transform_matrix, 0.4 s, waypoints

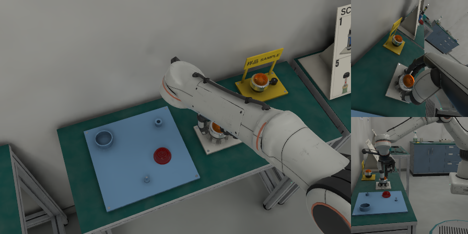R 638 222 48, -1 1 -100, 20 -98 -1, 63, tips 22 24 176, 34 109 178, 8 108 177, -14 57 85, -31 57 78. Camera 147 393 880, 53 -4 -84, -2 -100 4
matrix: 0.979 0.203 -0.010 0.638 0.203 -0.979 0.007 0.222 -0.008 -0.009 -1.000 0.048; gripper: 0.063; thumb: 0.022 0.024 0.176; index: 0.034 0.109 0.178; middle: 0.008 0.108 0.177; ring: -0.014 0.057 0.085; little: -0.031 0.057 0.078

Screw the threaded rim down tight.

matrix: 0.558 0.830 -0.003 0.638 0.830 -0.558 0.001 0.220 -0.001 -0.003 -1.000 0.050; gripper: 0.064; thumb: 0.022 0.023 0.176; index: 0.034 0.108 0.178; middle: 0.009 0.108 0.178; ring: -0.014 0.057 0.090; little: -0.030 0.056 0.084
